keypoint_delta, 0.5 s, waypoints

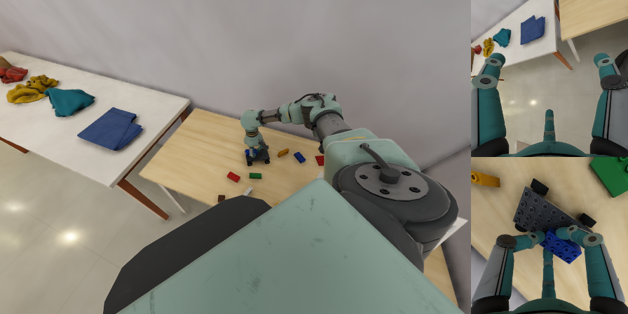R 109 707 539, 19 98 3, -97 19 -15, 24, tips 0 -17 144, 21 8 144, -20 8 144. L -564 263 -42, -5 66 75, 99 12 -4, 142, tips 0 82 147, 71 -41 147, -71 -41 147. Base. Head -32 55. Camera 758, 0 82 58, 100 0 0

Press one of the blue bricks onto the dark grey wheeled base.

R502502500487503497516498501t500518490i470486482m529486482 L500500503501500500501499500 B500500500
